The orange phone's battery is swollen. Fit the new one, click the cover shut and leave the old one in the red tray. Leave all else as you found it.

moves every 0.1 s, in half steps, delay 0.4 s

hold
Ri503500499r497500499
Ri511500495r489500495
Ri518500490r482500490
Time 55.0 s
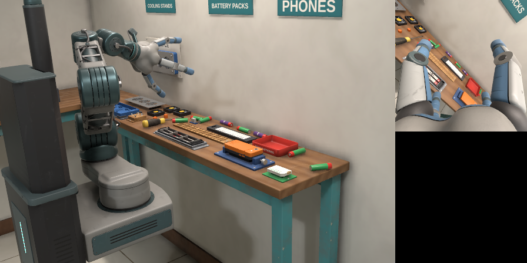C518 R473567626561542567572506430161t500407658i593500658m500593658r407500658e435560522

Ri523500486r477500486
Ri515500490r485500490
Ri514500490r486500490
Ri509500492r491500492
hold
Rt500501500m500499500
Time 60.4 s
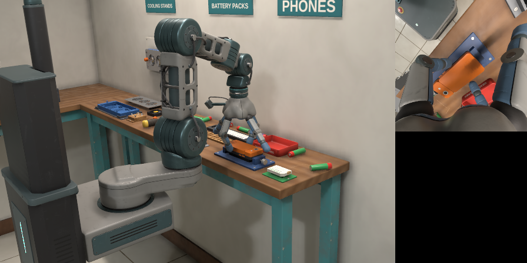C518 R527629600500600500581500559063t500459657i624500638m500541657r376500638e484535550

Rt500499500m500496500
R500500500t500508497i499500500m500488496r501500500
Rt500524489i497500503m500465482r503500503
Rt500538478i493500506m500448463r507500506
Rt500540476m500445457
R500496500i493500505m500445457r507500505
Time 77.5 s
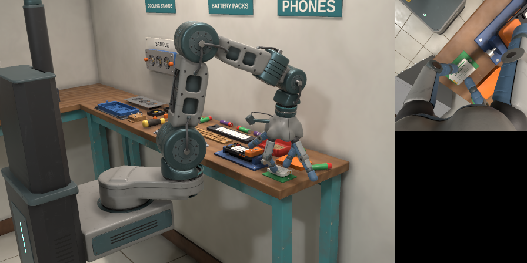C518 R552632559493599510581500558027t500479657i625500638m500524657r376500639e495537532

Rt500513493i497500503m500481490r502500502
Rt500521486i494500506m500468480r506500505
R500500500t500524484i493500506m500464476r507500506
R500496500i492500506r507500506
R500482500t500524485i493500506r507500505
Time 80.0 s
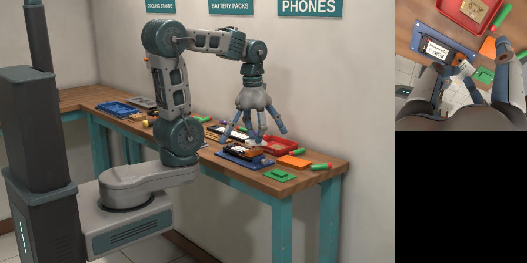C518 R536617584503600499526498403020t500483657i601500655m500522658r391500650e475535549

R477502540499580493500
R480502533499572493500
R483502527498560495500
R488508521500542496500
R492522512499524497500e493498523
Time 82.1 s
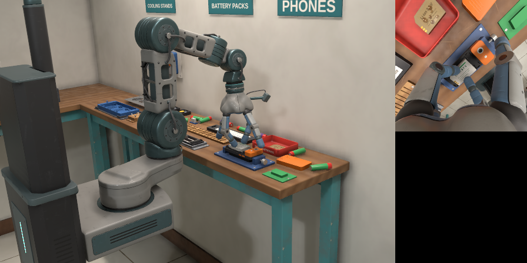C518 R527626601506599489419499442020t500483657i600500655m500522658r391500650e469535570

hold
hold
R500506500t500520488i501500499m500468479r498500499
R500502500t500503495i511500493m500487491r494500496
R500500500t500483500i518500488m500511498r487500490
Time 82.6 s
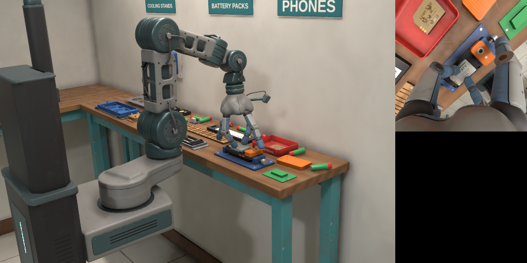C518 R527627601506599489419498442020t500483657i600500655m500522658r391500650e469535570

Rt500476501i518500487m500520500
Rt500476502i513500490m500524502r491500493
R500494500t500488501i508500494m500514502r495500495
R500476500t500497500i504500497
R506460496i503500497m500501500
R535462481501498503500m500499500
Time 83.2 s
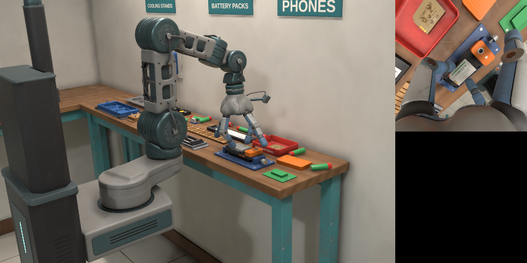C518 R527627601506599489419499442049t500465657i617500644m500533657r380500642e469535570

R569474462505494504500
R593490449506494505500
R596498446507494503500i500500501
R598500447507494503500
R598500447509494504500i500500501
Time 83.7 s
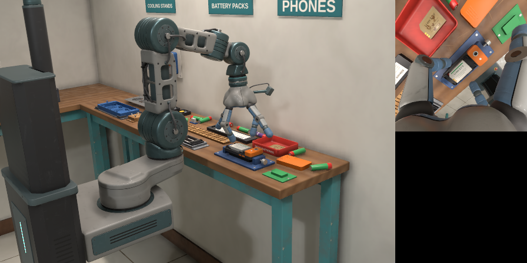C518 R532620599505599490419499441065t500458657i623500638m500542658r376500638e469535568

R594508447509494504500
R585518452507494503500
R557530469
R527536486503500499500
R505524498
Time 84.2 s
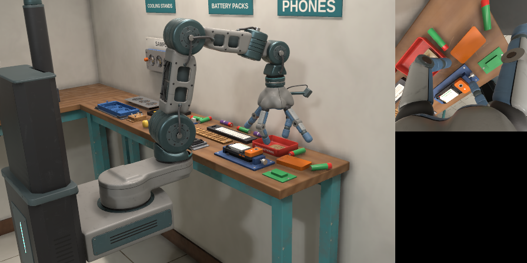C518 R557619585501600497423499436064t500458657i624500638m500541658r376500638e488537565

R500510500501500498500
hold
hold
hold
hold
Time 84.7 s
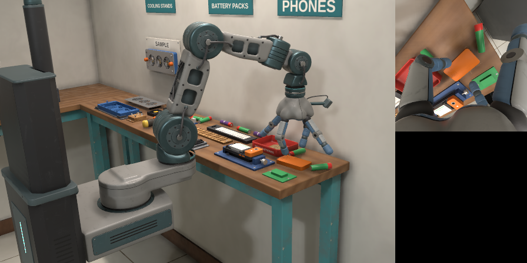C518 R567626579500600500424500435064t500458657i624500638m500541658r376500638e500540563

R500512500
R497524501
R497536501
R500540500
R500536500
R500526500
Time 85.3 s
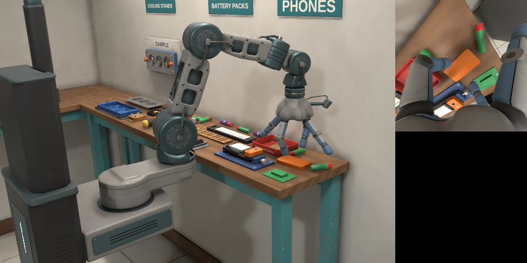C518 R567627580500600500424500435064t500458657i624500638m500541658r376500638e500540563

R500514500
R500508500
hold
hold
hold
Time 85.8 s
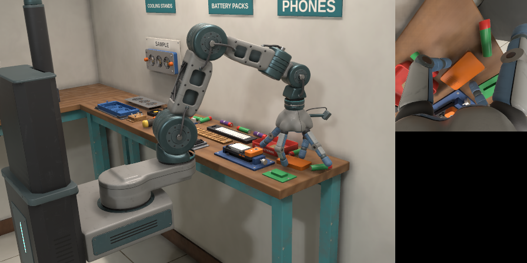C518 R566636580500600500424500435064t500458657i624500638m500541658r376500638e503541564

Rt500505500m500495500
R500498500
Rt500505500m500495500
Rt500505500m500495500
Rt500505500m500495500
Rt500503499m500495498
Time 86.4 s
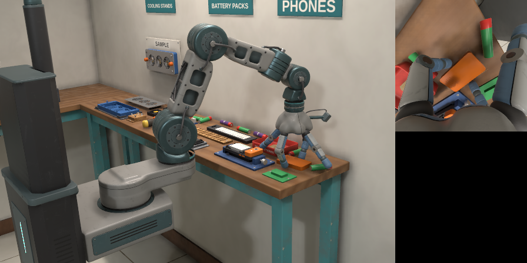C518 R566637580500600500424500435060t500461657i624500638m500539658r376500638e503541564

Rt500507497i497500502m500485495r503500502
Rt500513494i494500505m500477490r506500505
R500488500t500514494i493500506m500476490r507500506
R500466500t500515495i493500505r507500505
R489440504i493500505r507500505
R472422513500502500500i493500505r507500505
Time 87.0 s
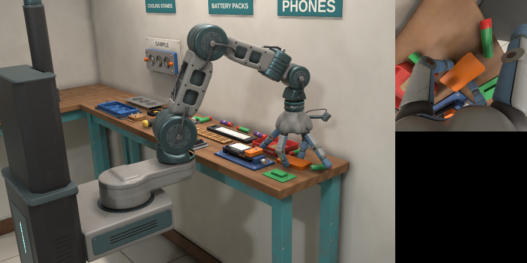C518 R566636580500600500424500435051t500465657i622500640m500535657r378500640e503541564

R447430528i493500505r507500505
R420458544500504500500i493500505r507500505
R403486551499506502500i493500504r507500504
R397498555499508502500i493500504r507500504
R397500553499508502500i494500503r507500504
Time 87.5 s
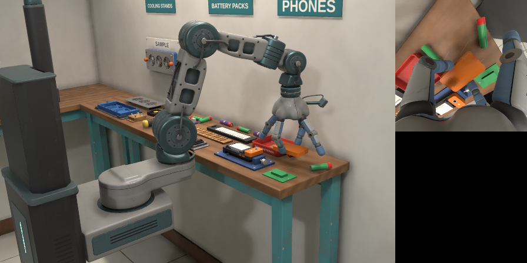C518 R563623582501600500424501435050t500465657i612500648m500534657r388500648e497539563

R398500551499506502500t500514495i494500503r507500503
R416506542499504502500
R444520529i496500502r503500501e461500512
R473522514501502503500e482500514
R490514506
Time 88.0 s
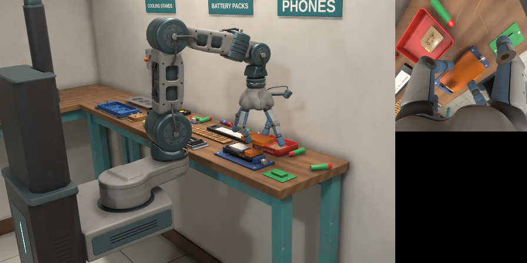C518 R537620595501600500420500440050t500465657i602500654m500534657r398500654e476535566

hold
R501500498500500500500
hold
hold
R500500500
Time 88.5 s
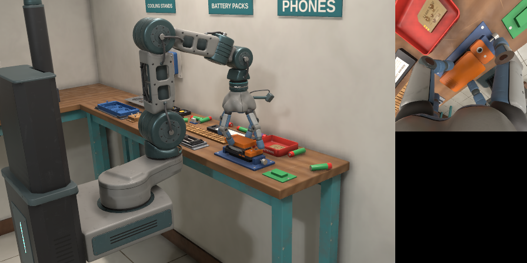C518 R527624600500600500419500442050t500465657i598500656m500534657r402500655e467535568

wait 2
R496510503498500499500t500524489i503500499m500462479r497500499
R496520505496500500500t500537479m500446461
R496522503t500539476i501500499m500444455r499500500
R500516500i499500500m500443455r501500501
R501512498t500538478r502500501
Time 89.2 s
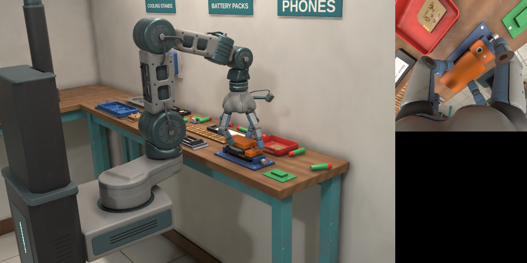C518 R527624600500600500419500442050t500465657i598500656m500534657r402500655e467535568

R502510501i498500501m500443454r502500501
R500510500
R498510499
R498516499
R498520499
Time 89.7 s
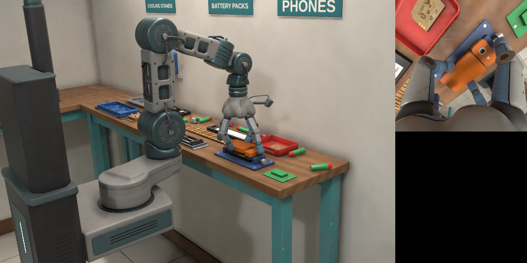C518 R527628601500600498419499442048t500467655i599500655m500534657r401500655e469535570

R499524502t500538477m500444455r501500500
R499528502
R497526501
hold
hold
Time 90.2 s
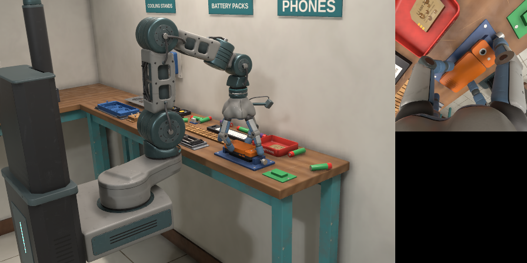C518 R527629600500600498419499442048t500467655i597500656m500534657r402500656e469535570

R496514500
R496506500
R496500500
R496494500
hold
hold
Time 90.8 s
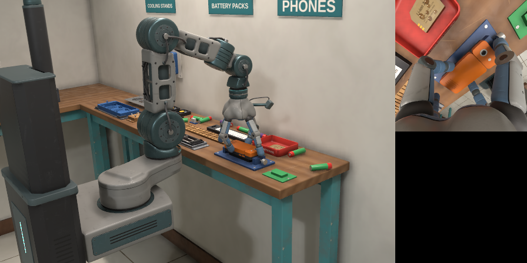C518 R527630601500600498419499442048t500468654i597500656m500535657r403500656e469535570

Rt500529485m500452470
Rt500511496m500482493
Rt500499500m500501500
Rt500497500m500503500
Rt500496500m500505500
R500492500t500492501i513500493m500508500r487500493
R500474500t500490502i518500490r485500492
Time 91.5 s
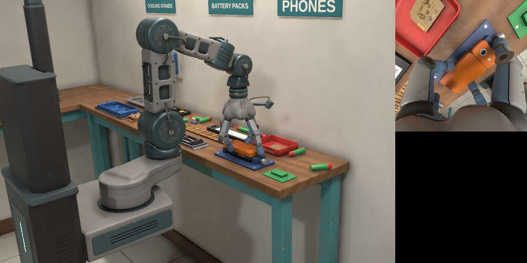C518 R527629601500600498419499442050t500467655i597500656m500536657r403500656e469535570

R499452497501500498500t500494502i518500489m500504500r481500488
R495424496506500492500i513500490r484500489
R489410490511500485500r488500491
R484420488516500481500i506500495r493500494
R480440486517500477500i505500495r496500497e411518469
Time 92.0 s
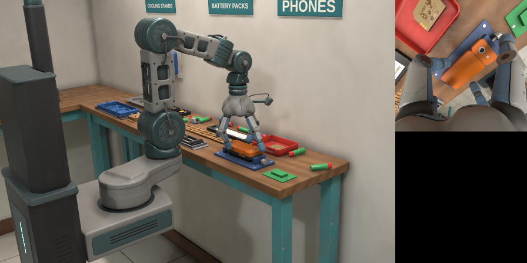C518 R526625601500600498419499441069t500456657i610500649m500544657r391500650e468535570

R481452484518500475500e402524498
R482456487518500475500e401522535
R484464488517500479500r499500499e416516564
R487468490515500483500i501500499e436506580
R487470490512500484500e454498582
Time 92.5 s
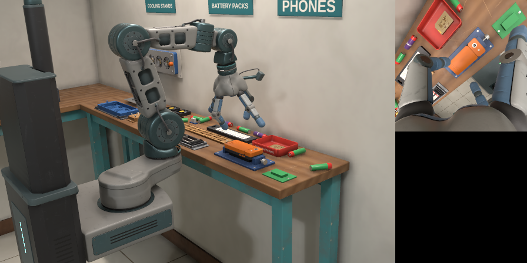C518 R523607598516598511420519443070t500455657i622500640m500544657r377500639e450538562

R487472490511500485500e468496571
R490476489510500487500e479496554
R494482490509502491500e487492532
R496490494504500495500
R497496496501500498500
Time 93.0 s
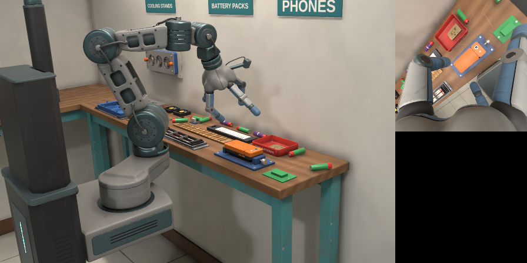C518 R520597596533591524426541446070t500455657i624500638m500544657r376500638e430541577

R503500499
hold
hold
hold
hold
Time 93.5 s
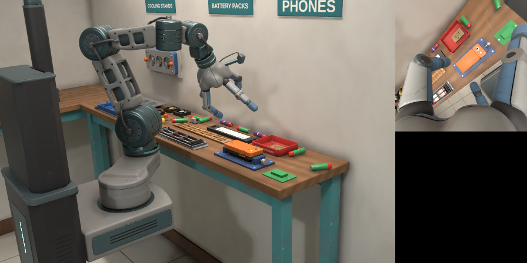C518 R519594595539588528429548448070t500455657i624500638m500544657r376500638e427540585

hold
hold
hold
hold
hold
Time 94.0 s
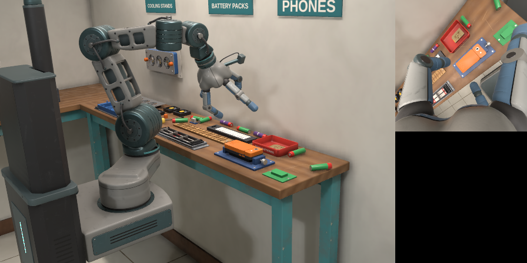C518 R519594595539588528429548448070t500455657i624500638m500544657r376500638e426540585

hold
hold
hold
hold
hold
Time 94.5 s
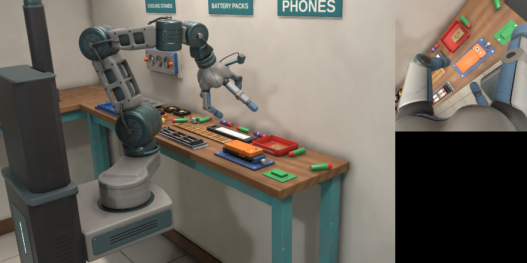C518 R519594595539588528429548449070t500455657i624500638m500544657r376500638e426540585

done
